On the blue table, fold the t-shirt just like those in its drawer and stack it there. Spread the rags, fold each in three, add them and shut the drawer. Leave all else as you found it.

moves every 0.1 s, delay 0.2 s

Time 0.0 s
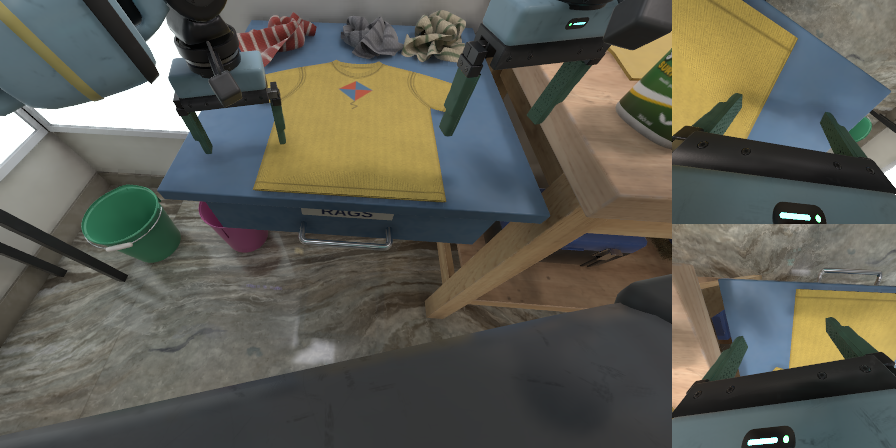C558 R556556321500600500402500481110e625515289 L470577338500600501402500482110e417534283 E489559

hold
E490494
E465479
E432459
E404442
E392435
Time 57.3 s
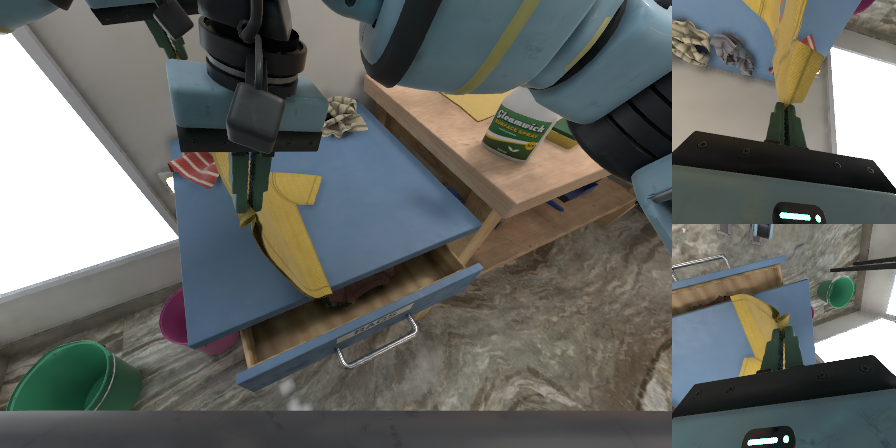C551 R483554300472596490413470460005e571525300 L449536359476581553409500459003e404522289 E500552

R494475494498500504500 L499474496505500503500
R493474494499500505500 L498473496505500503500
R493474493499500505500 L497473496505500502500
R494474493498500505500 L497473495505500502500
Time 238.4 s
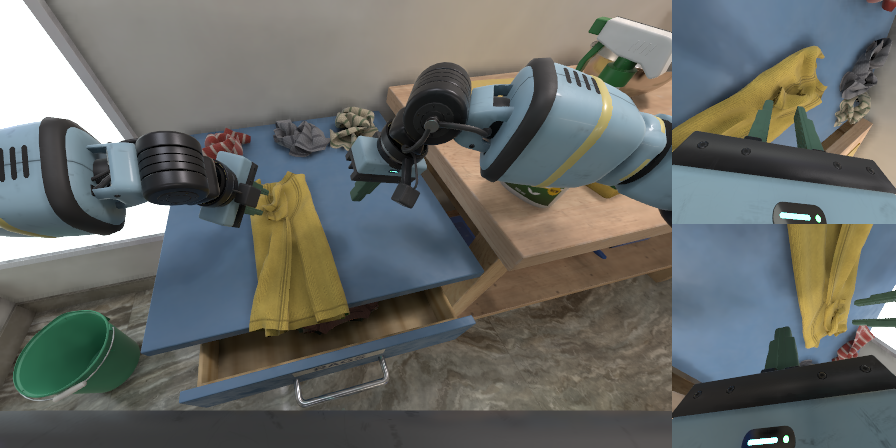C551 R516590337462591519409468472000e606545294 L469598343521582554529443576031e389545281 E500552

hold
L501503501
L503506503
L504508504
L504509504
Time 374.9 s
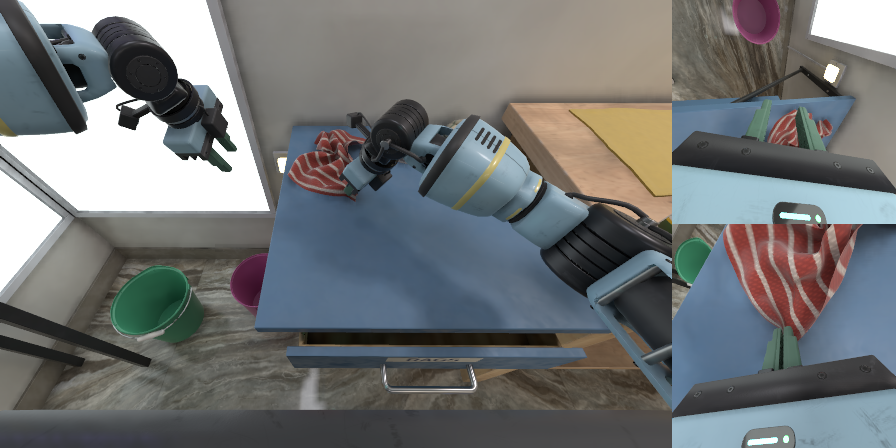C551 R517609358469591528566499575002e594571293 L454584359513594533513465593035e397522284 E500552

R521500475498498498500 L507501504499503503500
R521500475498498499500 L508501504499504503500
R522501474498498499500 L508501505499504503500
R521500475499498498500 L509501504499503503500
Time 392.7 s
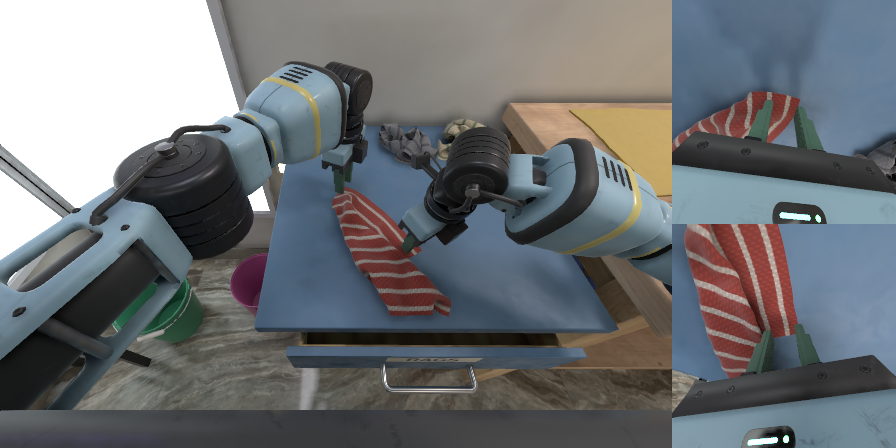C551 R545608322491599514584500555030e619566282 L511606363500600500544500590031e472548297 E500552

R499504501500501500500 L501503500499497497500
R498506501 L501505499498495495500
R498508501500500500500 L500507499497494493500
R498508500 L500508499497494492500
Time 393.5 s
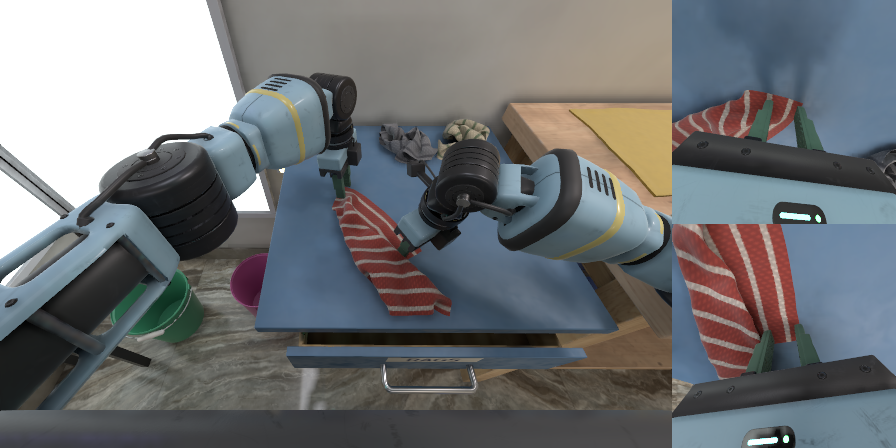C551 R544613323491599514584500554030e618568282 L512611363514599495532500595031e465552299 E500552

R500501500
R500500500500500500497
R500500500
hold
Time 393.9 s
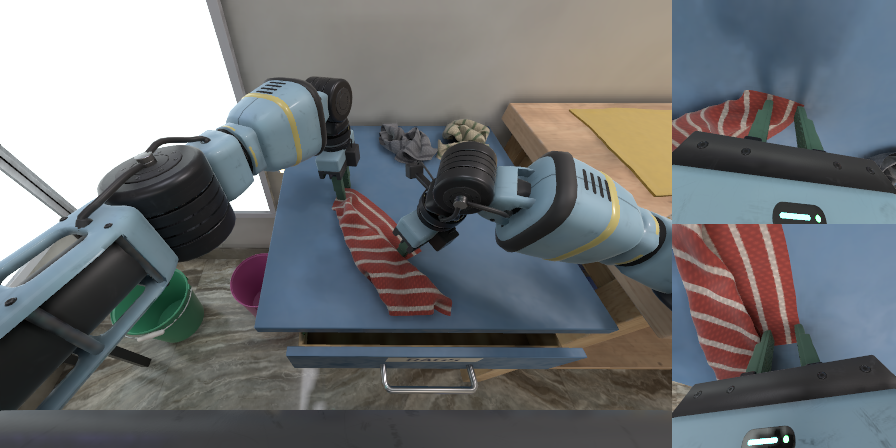C551 R544613323491599514584500554030e617569282 L512611363516599494531500595031e465552299 E500552

hold
R500501500
R500502500 L500502500
R500503500 L501503500
L501504500
L500503500
L500504500500499500497
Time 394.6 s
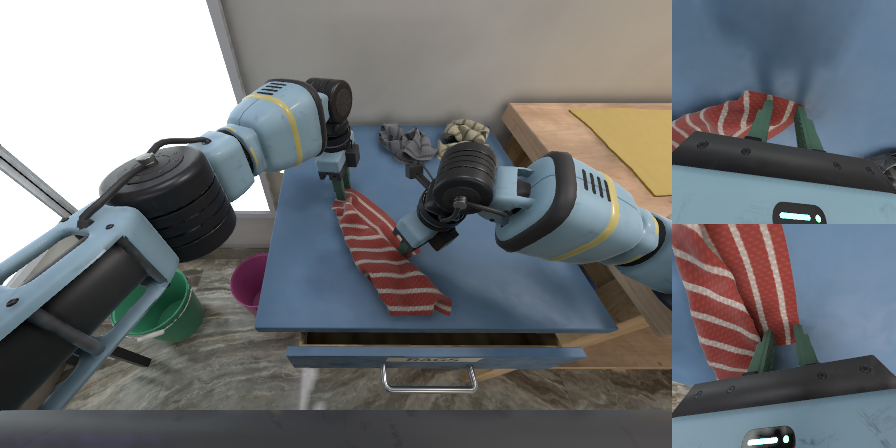C551 R544613323491599514584500555027e617569282 L512612363516599494531500595031e466552299 E500552

R500503500500500500492 L500504500500499500490
hold
R500504500
hold
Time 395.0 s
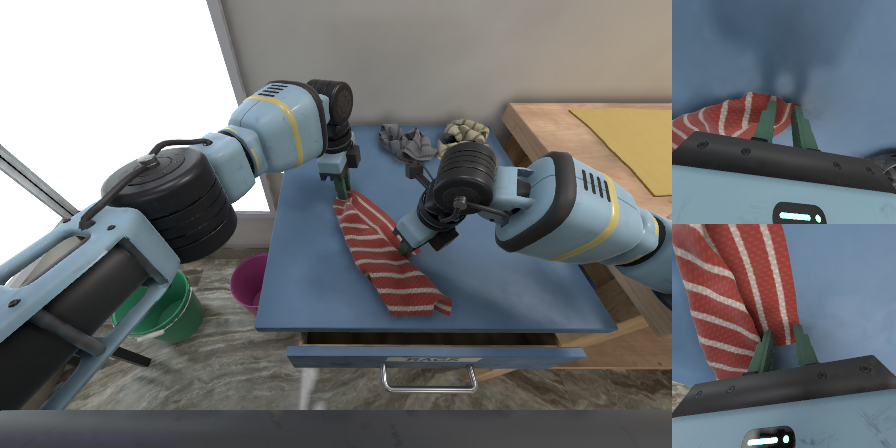C551 R544613323491599514584500555027e618569282 L512612363516599495530500595021e465553299 E500552

R500503500500500500494 L500504500500500500493
hold
hold
hold
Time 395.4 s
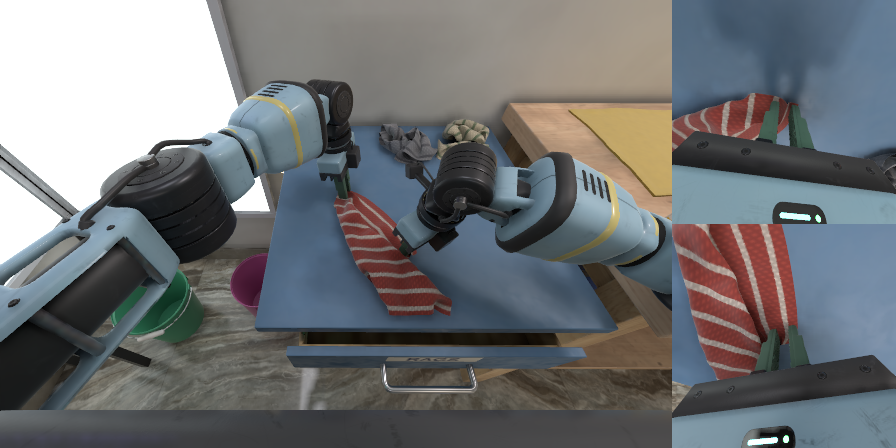C551 R544613323491598515584500555014e618569282 L513612363516599495531499595014e465553299 E500552

R500504501499500500495 L499504500499500500494
hold
R501503500 L500504500500500500503
hold
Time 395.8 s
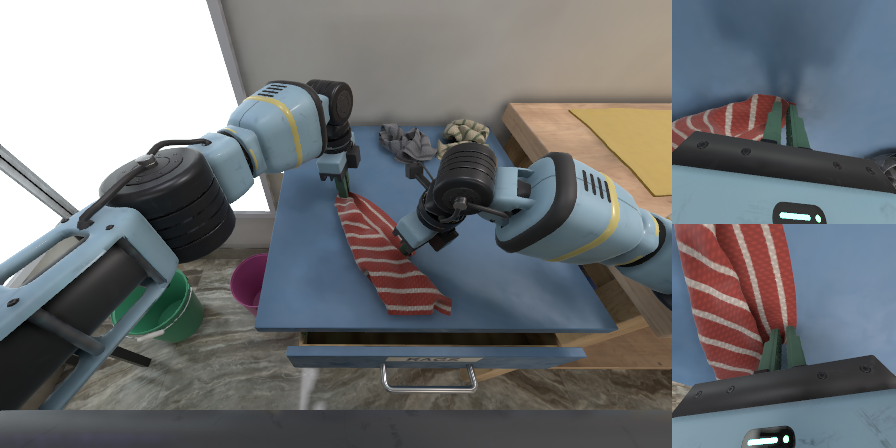C551 R544613323491599514584500555008e617569282 L512612363517598495531500595007e465553299 E500552

R500503500500500500495 L499503500500500500495
L499504500500500500495
hold
R500504500
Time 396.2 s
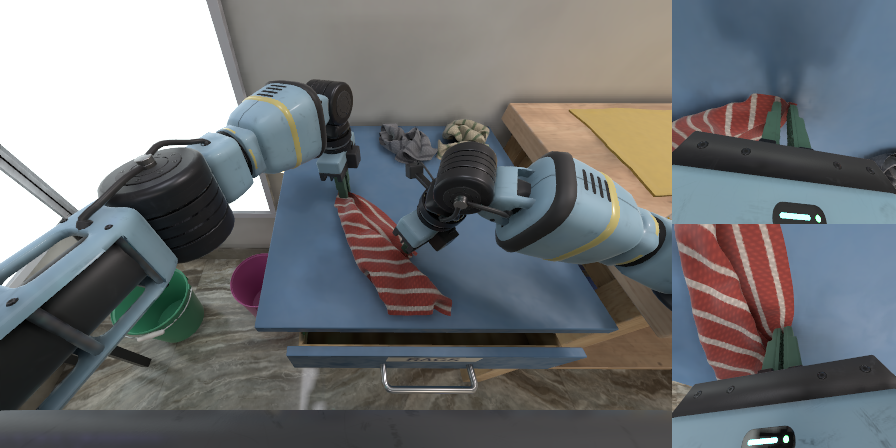C551 R544613323490599514584500555002e618569282 L512612363517598495531499595002e464553299 E500552

hold
hold
R500503500
hold
hold
R500504500
hold
hold
R500503500
hold
hold
hold
R500504500
hold
hold
R500503500
hold
hold
R500504500
hold
hold
R500503500
hold
hold
R500504500
hold
hold
R500503500
hold
hold
R500504500
hold
hold
R500503500
hold
hold
R500504500
hold
hold
R500503500
hold
hold
R500504500
hold
hold
R500503500
hold
hold
R500504500
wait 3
R504496503500497499500 L498496500
R508487505500493499500 L496487500500498500500
R510475509500489500500 L493476501501497500500
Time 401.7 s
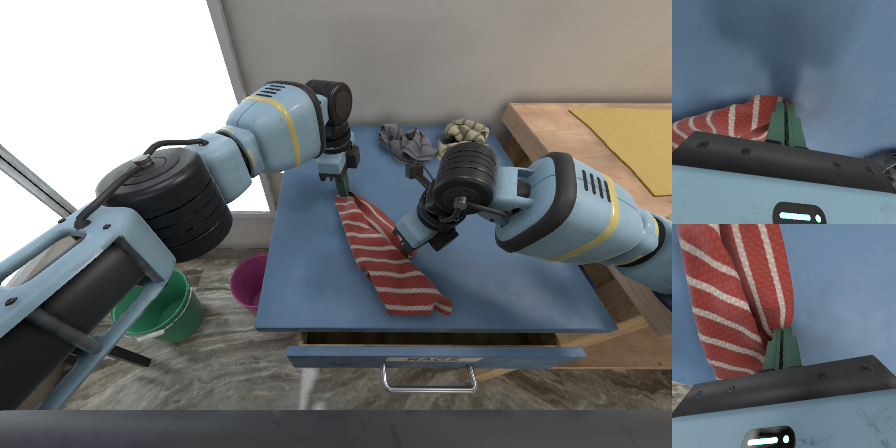C551 R544613323490598514584500555002e618569282 L512612363517598495531499595002e464553299 E500552

R510469511500486500500 L490469501502497500500
R508467513501485500500 L489467502503497500500
R504468514501485499500 L489469502503496500500
R501470515502486499500 L488470502502495499500
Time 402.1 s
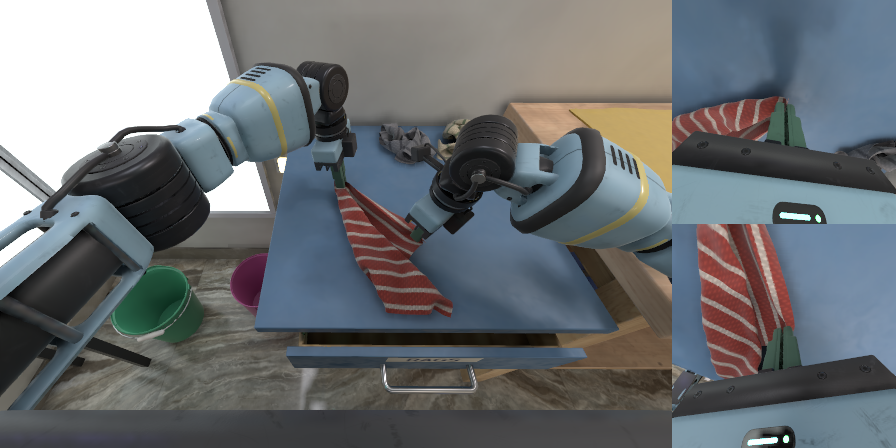C551 R547604326489599513575499567002e619564282 L510603363517599497527498596002e456550301 E500552

R498471518504487499500 L486471502502494499500
R497471521504487499500 L485471502503494499500e479484502
R495472523504487499500 L485472502503494500500
R494473525504488499500 L485472503503493500500
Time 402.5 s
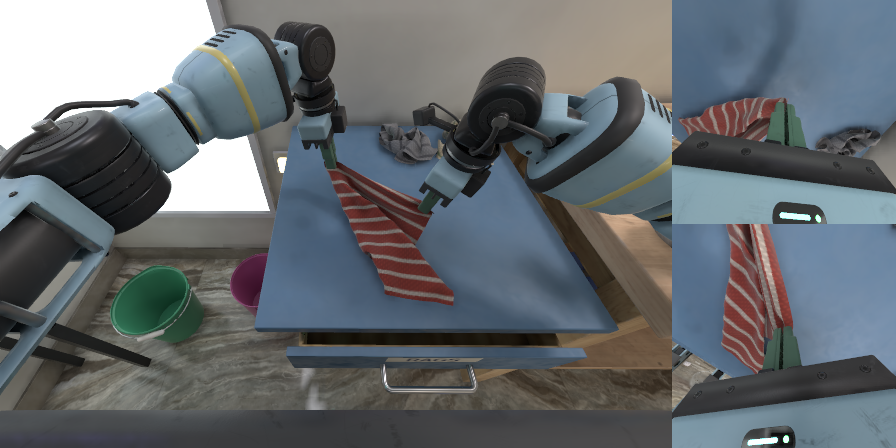C551 R548589334487598514557495582002e616555287 L504588364518598504519493598002e444543302 E500552

R494473527504488499500 L485473504503493499500
R494473528505488500500 L485473505503494499500
R493473528505488500500 L486474505503494500500
R493474527504488499500 L487474506503494500500
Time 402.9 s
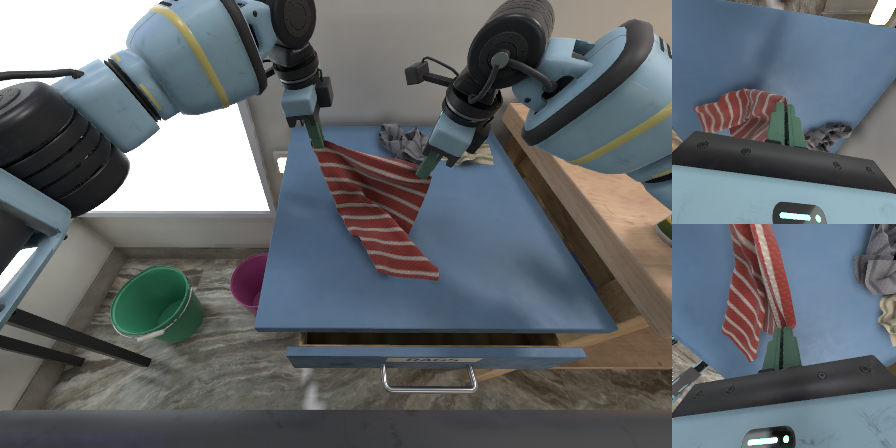C551 R546579344486598517543491590002e612550291 L498578365518598509510489599002e439538302 E500552

R493474527504488499500 L487473507503494500500
R492474526506490498500 L488473508505496500500
R493473526508492498500 L490473510507498500500
R493472526508494498500 L490473512507500500500
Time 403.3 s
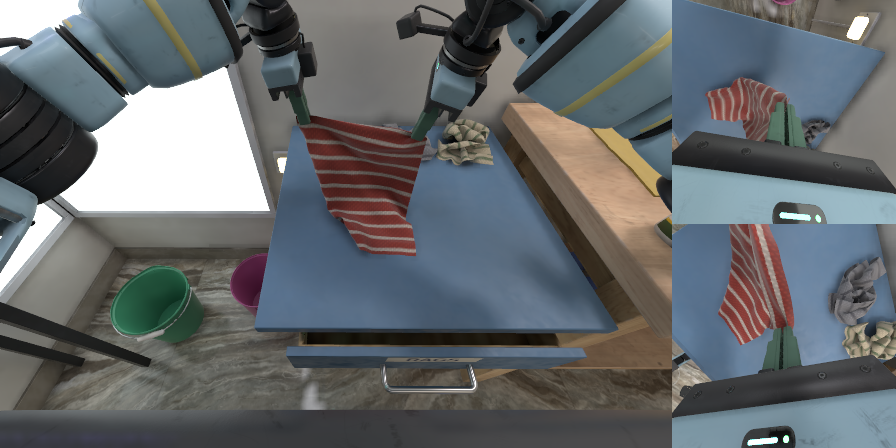C551 R543568356483597520526485595002e603543295 L492566367517597515501484599002e435533301 E500552

R493473526508495498500 L490473514508500500500e497484497
R493473526508495498500 L490474516508500500500e498484496
R493473526509495498500 L489473517508500500500
R492474526509495498500 L490474518508500500500
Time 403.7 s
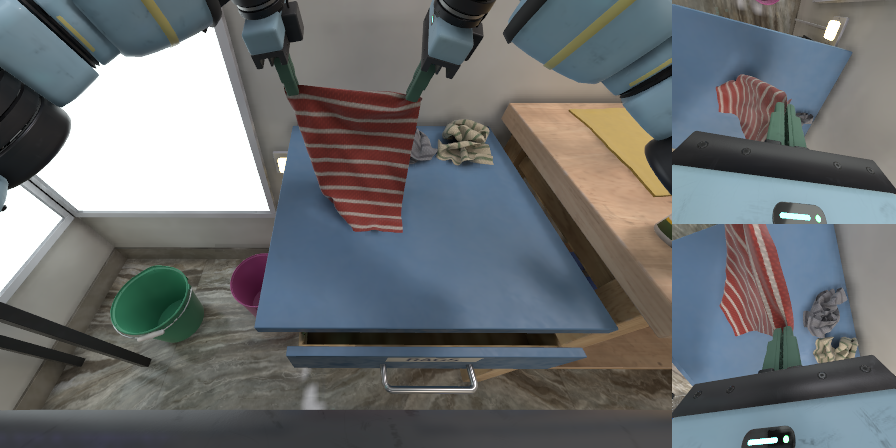C551 R540555368484594530514473595002e592533299 L487553373517595528500472596002e433525300 E500552

R492473526508495498500 L490473520508500500500
R492473526508495498500 L490473522508500500500
R492474526508495498500 L490474521508500500500
R494480521507496498500 L493480517507500500500
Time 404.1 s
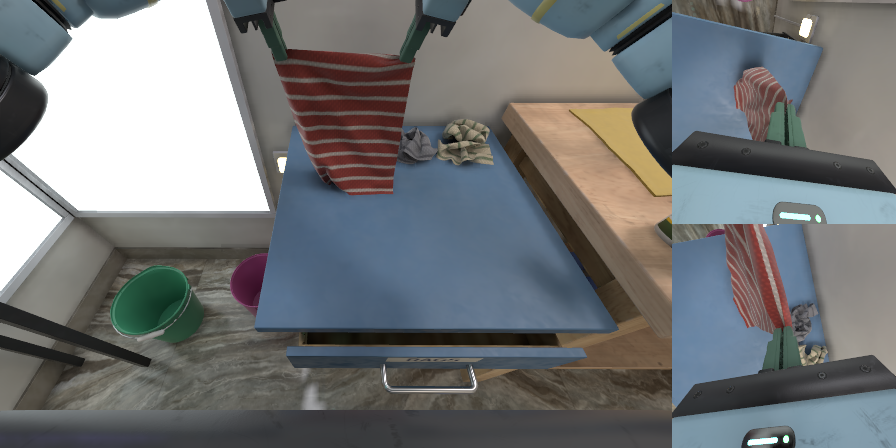C551 R536543380483591539506462592002e581524299 L483542381517591538500461592002e437520299 E500552

R496486514505497499500 L495486513505500500500
R498493507 L497493507
hold
R501500501
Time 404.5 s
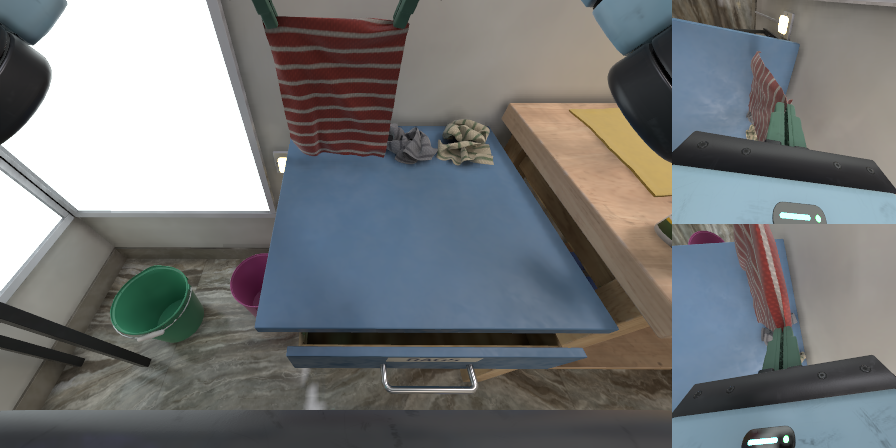C551 R534535387483587545500454589002e572519299 L480534388518587545500454589002e442516298 E500552

L500500500
hold
R500500500
hold
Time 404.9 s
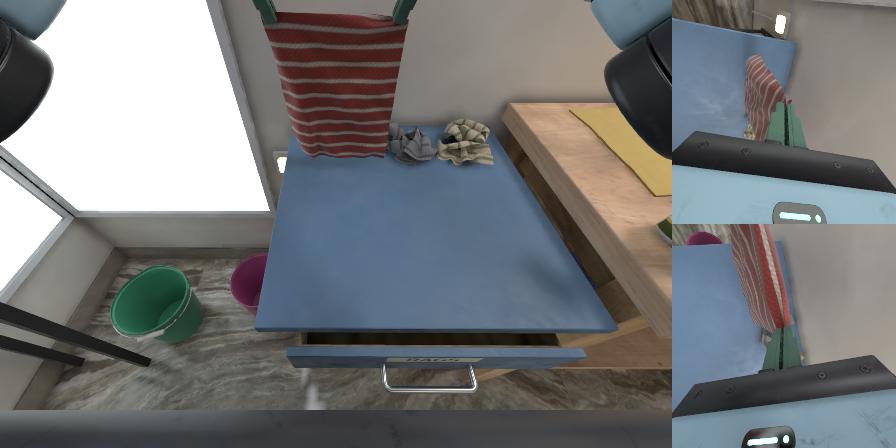C551 R534535388482587546500454589002e572519299 L480534388517587545500454589002e441516298 E500552

hold
R500503499 L500504500
R500509498 L500509498
R500515496 L500515496
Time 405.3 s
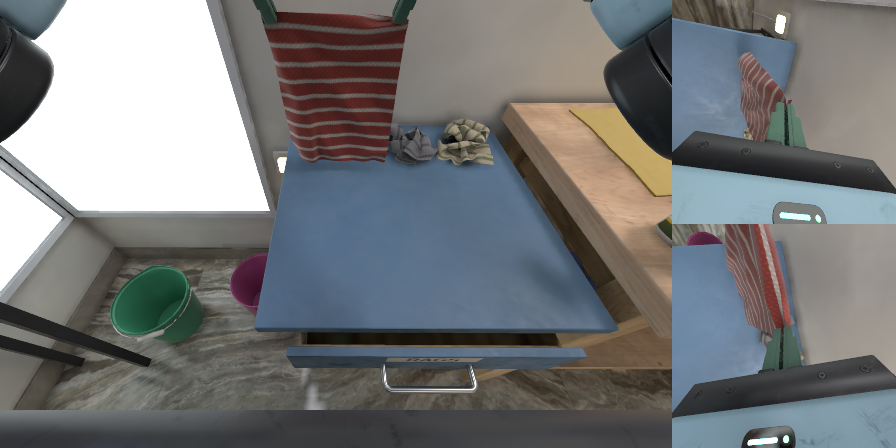C551 R533535388483587546500454589002e573519299 L480534388517587546500454589002e441517298 E500552

R500518493 L500518493
R500519489 L500519488
R500518486 L500518485e473510498
R500516481 L500516481
